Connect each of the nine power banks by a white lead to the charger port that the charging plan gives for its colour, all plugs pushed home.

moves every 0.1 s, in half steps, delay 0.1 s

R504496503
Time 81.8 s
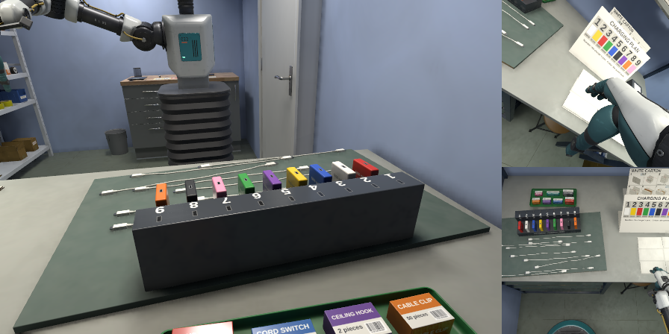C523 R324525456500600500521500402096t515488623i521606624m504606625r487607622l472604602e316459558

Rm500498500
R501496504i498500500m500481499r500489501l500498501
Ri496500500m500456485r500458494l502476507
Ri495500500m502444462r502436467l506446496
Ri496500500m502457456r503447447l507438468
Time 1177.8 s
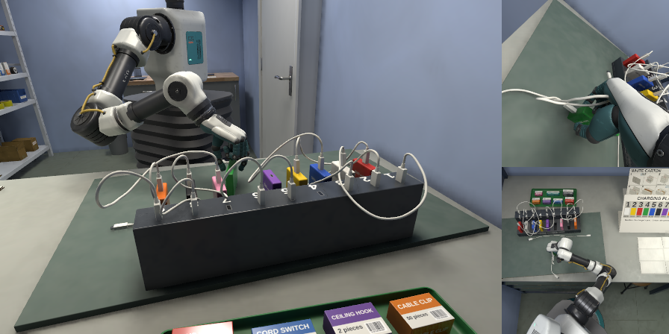C523 R483572426500600497600500495015t515525624i516569625m506543575r490540566l479539560e389549453

Rt500504500i500497500
Rt500504500
Ri500497500
Rt500503500i500497500
Rt500503500
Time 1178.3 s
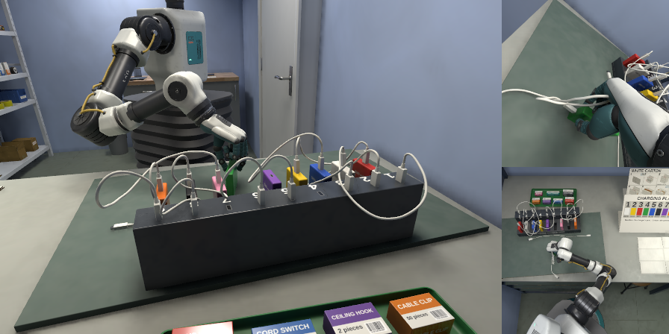C523 R483572426500600497600500495008t515531624i516565625m506543575r490540566l479539560e389549453

Rt500503500i500497500
Rt499504500i499501500
Rt500502499i500498499m500500499
Rt500503499i500496499m500500497r500500497l500500498
Rt501503499i501494499
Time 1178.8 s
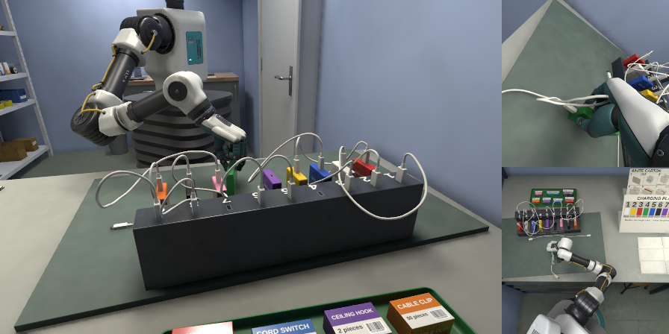C523 R483572426500600497600500495005t515534624i515564625m506543574r490540566l479539559e389549453

Rm500500497r500500497l500500497
Rt501504499m500500497r500500497l500500497
Rm500500497
Rm500500497r500501498l500501498
hold
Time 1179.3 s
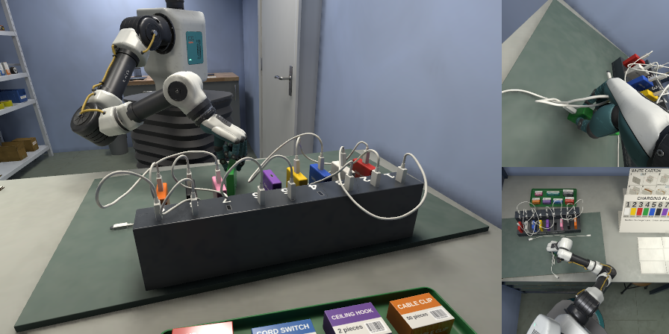C523 R483572426500600497600500495005t515533624i516563625m507544569r490540561l479540555e389549453

hold
Rm500500499r500501499
hold
hold
hold
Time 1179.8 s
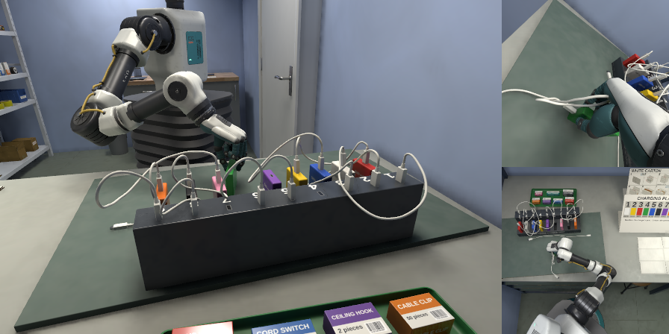C523 R483572426500600497600500495005t516533624i516563625m507544567r490541560l479540555e389549453

hold
hold
hold
hold
hold
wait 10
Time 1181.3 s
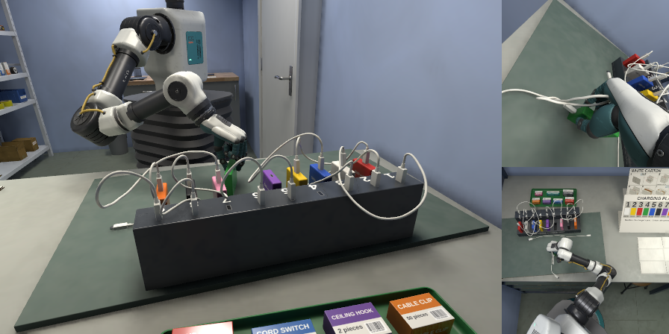C523 R483572426500600497600500495005t516533624i516563625m507544567r490541560l479540555e389549453

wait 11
Rt499505499
hold
hold
hold
hold
hold
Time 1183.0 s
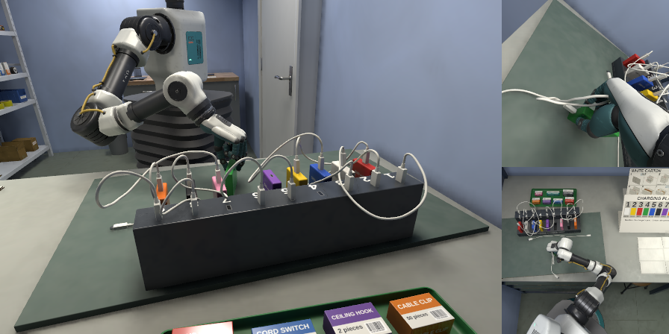C523 R483572426500600497600500495005t515534624i516563625m507544567r490541560l479540555e389549453

hold
hold
hold
hold
hold
hold
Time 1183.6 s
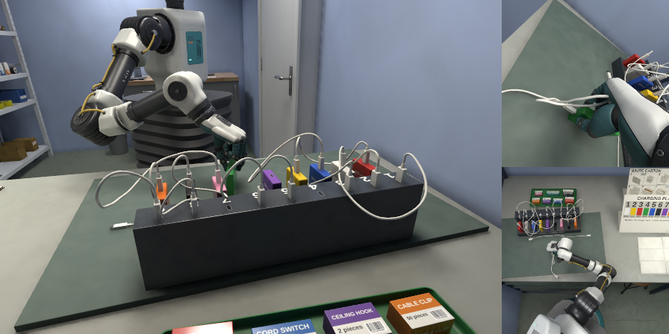C523 R483572426500600497600500495005t515534624i516563625m507544567r490541560l479540555e389549453

hold
hold
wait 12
Rt501504499i500496499
hold
hold
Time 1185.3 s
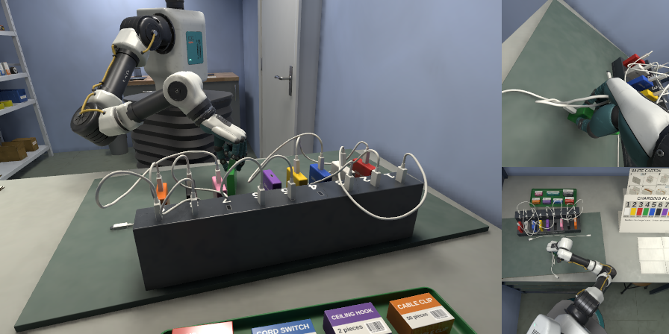C523 R483572426500600497600500495005t515534624i515563625m507544567r490541560l479540555e389549453

hold
hold
hold
hold
hold
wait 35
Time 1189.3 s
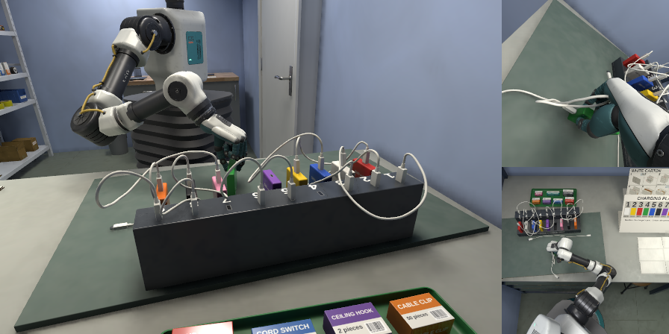C523 R483572426500600497600500495005t515534624i515563625m507544567r490541560l479540555e389549453

hold
hold
hold
hold
hold
Rt502505499
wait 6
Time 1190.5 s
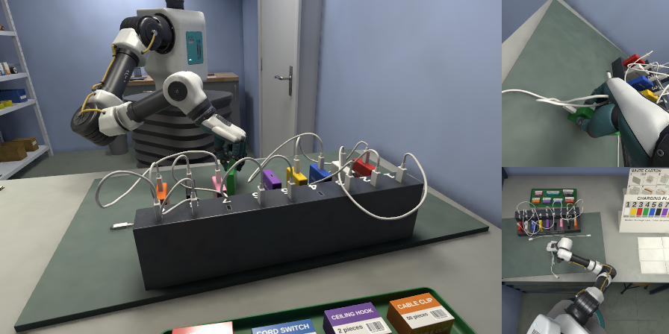C523 R483572426500600497600500495004t515534624i515563625m507544567r490541560l479540555e389549453

hold
hold
hold
hold
hold
hold
hold
hold
hold
hold
hold
hold
hold
hold
Rt500504499
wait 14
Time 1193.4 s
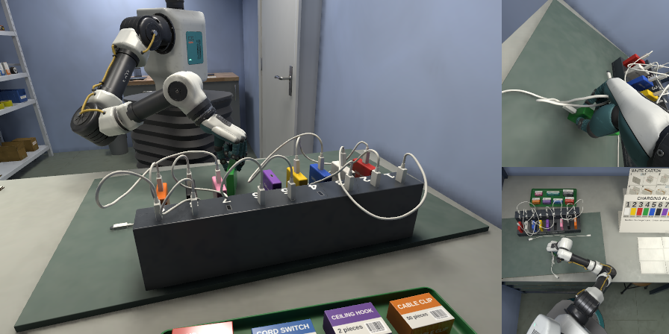C523 R483572426500600497600500495004t515534624i515563625m507544567r490541560l479540555e389549453

hold
hold
hold
hold
hold
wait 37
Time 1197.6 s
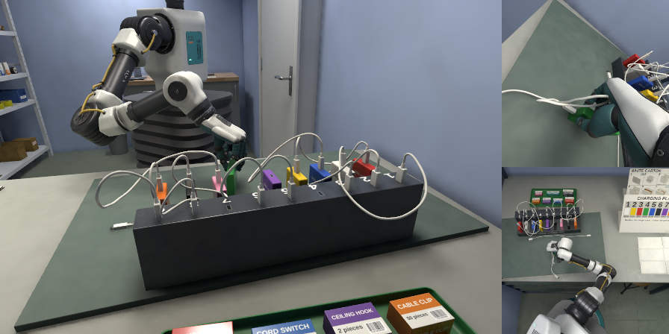C523 R483572426500600497600500495004t515534624i515563625m507544567r490541560l479540555e389549453

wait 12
R500492500498500500500
R500486500
R500480498
R502476498498500500500
R501472494
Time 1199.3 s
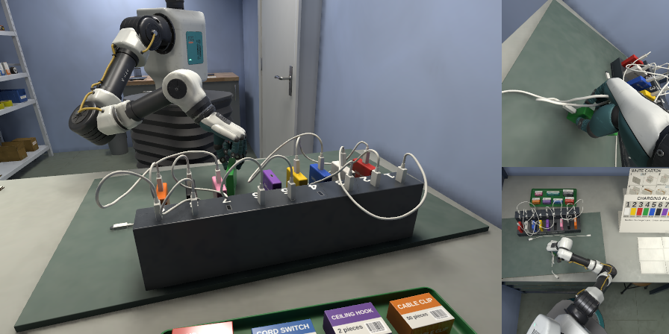C523 R483570425500600496600500495005t515534624i515563625m507544567r490541560l479540555e388547451

R501470492496500499500
R500470490496500501500
R500472490496500501500
R500472488496500499500
R500474488496500499500
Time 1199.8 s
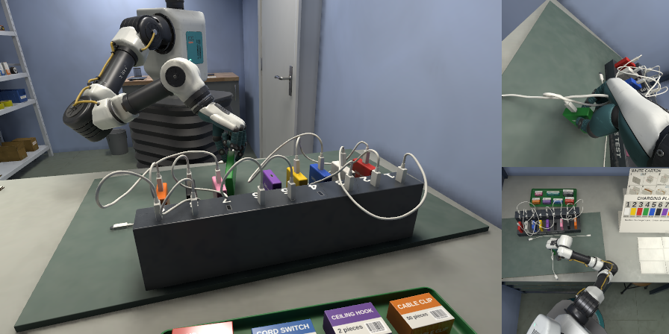C523 R483563423499600493600500495005t515534624i515563625m507544567r490541560l479540555e387542447

R500476488496500499500
R500478488496500501500
R502480488
R502482490
R501486494498500500500
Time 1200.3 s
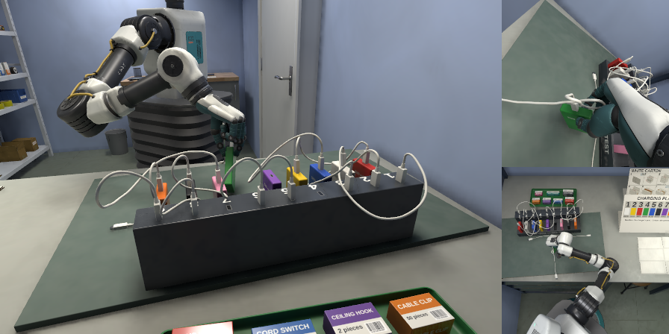C523 R483559419499600490600500495005t515534625i515563625m507544567r490541560l479540555e388538444

R501488496
hold
hold
hold
hold
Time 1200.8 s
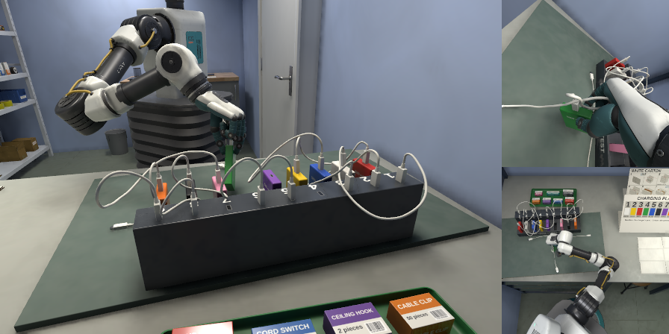C523 R483557418500599490600500495005t515534625i515563625m507544567r490541560l479540555e388537443

R502502502
R502508500
R500510500
R500508498
R500502492500500500500
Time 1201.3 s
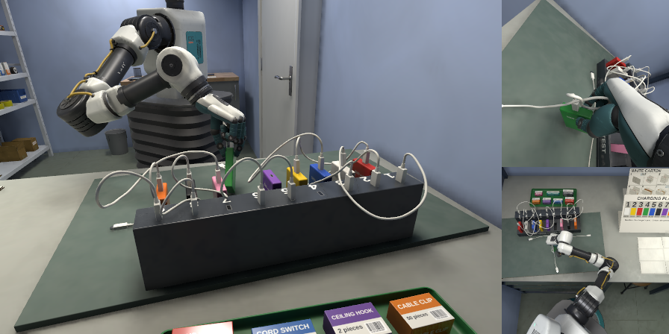C523 R483559417500599490600500495004t515534624i515563625m507544567r490541560l479540555e388539444

R500500488504500501500
R499500484
R499500482504500501500
R499500482506500499500
R499498482
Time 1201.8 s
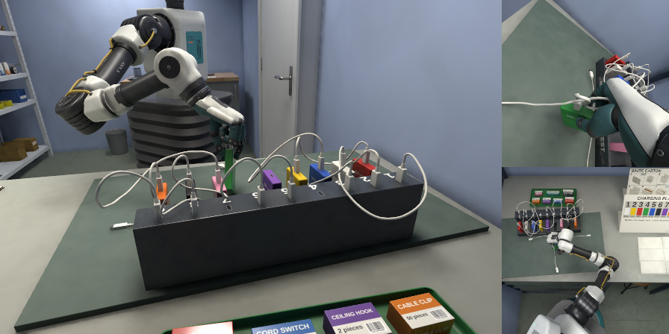C523 R483559414500600492600500496004t515534624i515563625m507544567r490541560l479540555e388536442

R499500482504500501500
R499502482506500501500
R499502482506500501500
R499502482504500501500
R499504482504500501500
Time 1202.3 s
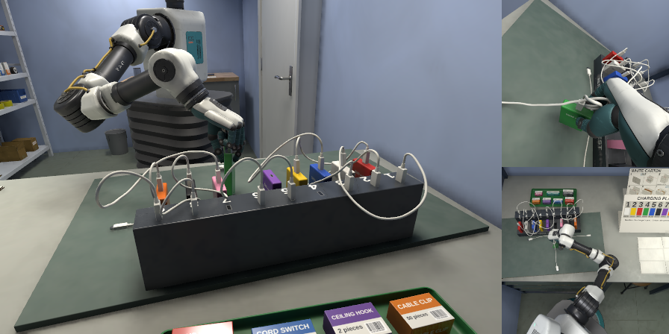C523 R483559409500600497600500496004t515534624i515563625m507544567r490541560l479540555e389535441

R499506482506500499500
R499506482
R499504484504500499500
R501504486504500501500
R500504490504500501500
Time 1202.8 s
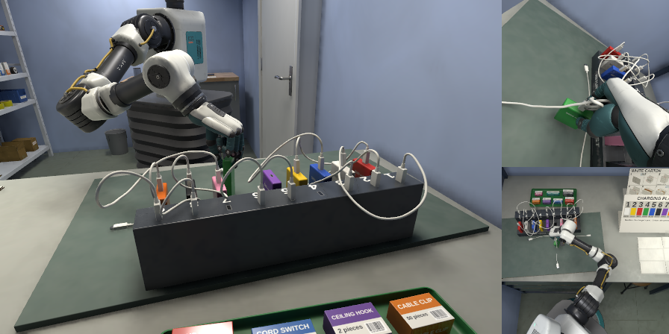C523 R482561404501600501600499496004t515534624i515563625m507544567r490541560l479540555e392535440

R501502496
R500498500502500500500
hold
hold
hold
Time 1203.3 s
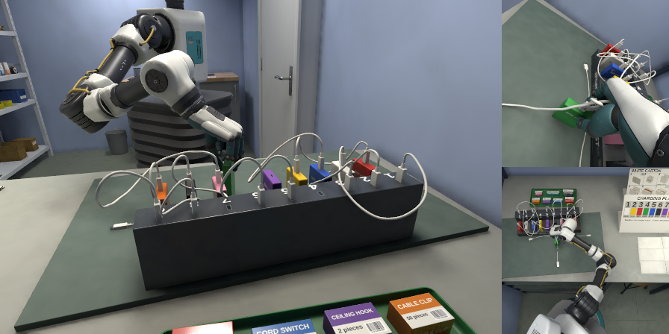C523 R482562403500600504600500496004t515534624i515563625m507544567r490541560l479540555e393535440

hold
Rt501510497i502491497
Rt501516494i502485495m500501499r499501499l500500499
Rt502519493i503482494m500501498r499501498l500501498
Rm500500497r500501497
Rm500500497l500501498
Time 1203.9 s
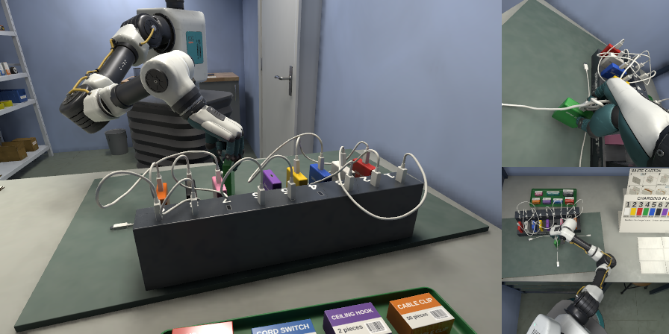C523 R482562403500600504600500496003t515535624i515562625m507545566r490542559l478541553e393535440

Rr500501498l500501498
Rm500501498
hold
hold
hold
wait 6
